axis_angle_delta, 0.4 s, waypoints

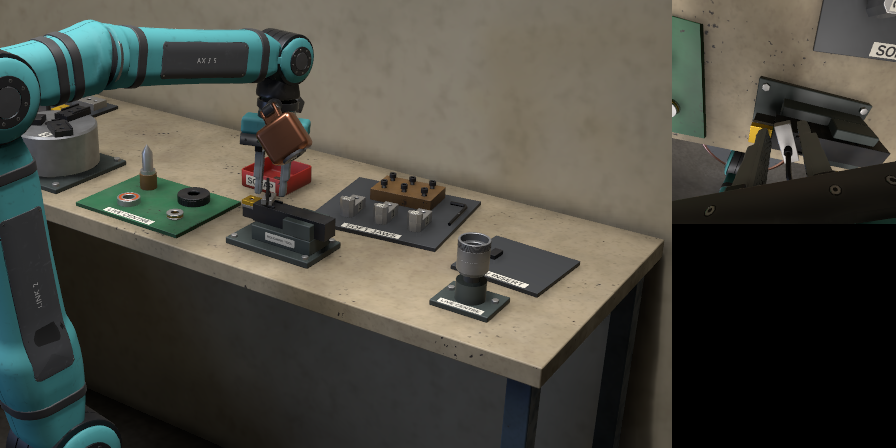R 463 182 951, -12 -9 -99, 88 -48 -6, 30. Base. Camera -114 -1484 1679, 35 84 -41, 93 -38 2

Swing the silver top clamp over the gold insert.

position: 0.0 0.0 -0.5
base: 0.0 0.0 0.0
